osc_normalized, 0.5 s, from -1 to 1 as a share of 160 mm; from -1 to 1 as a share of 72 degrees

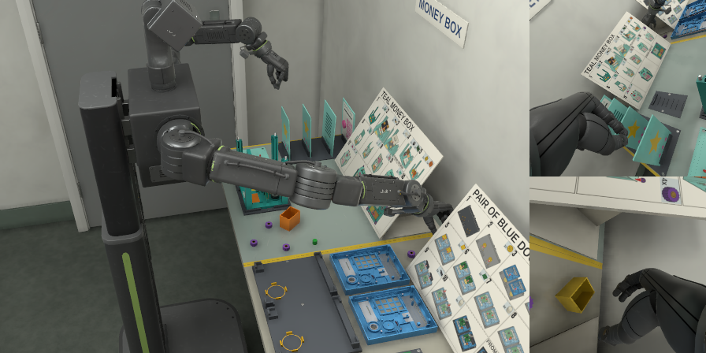R 739 -286 77, 38 -43 -82, 75 66 0, 46, tips 12 10 105, 20 69 105, 5 69 106, -9 34 56, -18 33 50. L 426 327 258, 1 0 -100, -88 48 0, 0, tips 11 -32 104, 16 -40 105, 5 -37 59, -8 -34 52, -18 -33 47. Base. Camera 39 -1324 1092, 16 80 -58, 98 -21 -2

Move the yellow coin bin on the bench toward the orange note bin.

[0.002, 0.000, -0.043, 0.000, 0.000, 0.000, -0.14, 0.000, 0.000, 0.000, 0.000, 0.000, 0.000, 0.000, 0.000, 0.000, 0.000, 0.000, 0.000, 0.000, 0.000, 0.000, 0.000, 0.000, 0.000, 0.000, 0.000, 0.000, 1.00, 0.000, 0.000, 0.000, 0.000, 0.000, 0.000, 0.000, 0.000, 0.000, 0.000, 0.000, 0.000, 0.000, 0.000, 0.000, 0.000, 0.000, 0.000]
